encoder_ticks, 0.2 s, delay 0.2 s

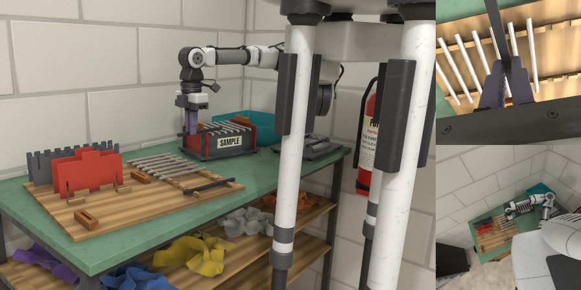R joints 32 102 -82 129 105 -89 -7, 544 205 146, -1 1 -100, -97 -23 1, 9. Torso joints 687. Base. Camera -523 687 413, 85 -46 -26, -47 -88 2
2415,3208,1119,3510,3241,1040,1973,9,687,0,0,2048

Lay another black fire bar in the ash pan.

2521,3194,1147,3396,3237,974,1749,0,687,0,0,2048
